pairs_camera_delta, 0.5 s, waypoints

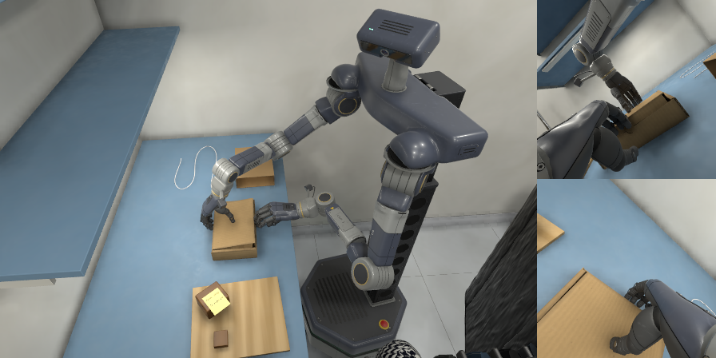R -172 161 1273, 35 69 64, -94 30 19, 70, tips 15 5 125, 21 90 125, 4 90 125, -13 90 122, -27 89 109. L -15 157 1283, -62 61 50, 79 42 45, 37, tips 15 -23 124, 21 -70 125, 4 -79 126, -12 -71 122, -27 -73 109. Base. Camera 1026, -3 -74 -67

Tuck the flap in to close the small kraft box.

R: position x=+3 y=+4 z=+3 rotation rx=+0.1 ry=-0.4 rz=+0.3 grip=+2 thumb thumb_x=+0 thumb_y=-2 thumb_z=+0 index index_x=+0 index_y=+0 index_z=+1 middle middle_x=-1 middle_y=-1 middle_z=+0 ring ring_x=+0 ring_y=+0 ring_z=+0 little little_x=-1 little_y=+3 little_z=-1 | L: position x=+2 y=-1 z=-1 rotation rx=+0.0 ry=+0.5 rz=-0.6 grip=-1 thumb thumb_x=+0 thumb_y=-1 thumb_z=+0 index index_x=+0 index_y=+0 index_z=+0 middle middle_x=+0 middle_y=+2 middle_z=+0 ring ring_x=+0 ring_y=+0 ring_z=+0 little little_x=+0 little_y=+0 little_z=+0 | base forward=+0 left=+0 turn_left=+0.0
